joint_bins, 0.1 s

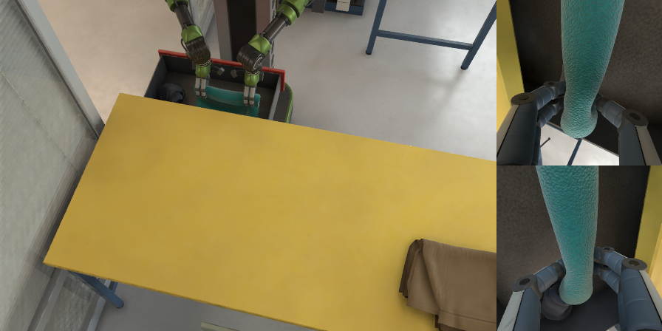R joints -36 -19 95 10 -90 35, 298 -82 763, 40 0 -92, 92 -1 40, 15, tips 0 -16 144, 12 17 146, -12 16 146. L joints -28 -21 97 7 -91 27, 301 116 764, 40 0 -92, -92 1 -40, 17, tips 0 17 144, 12 -18 146, -12 -17 146. Torso joints 738. Base. Camera 1400 408 2328, -46 -13 -88, -22 97 -3

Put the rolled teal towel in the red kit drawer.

126 128 127 129 129 130 2 128 128 128 128 128 128 128 128 128 126 127 127 128 130 129 5 128 128 128 128 128 128 128 128 128 128 128 128 128
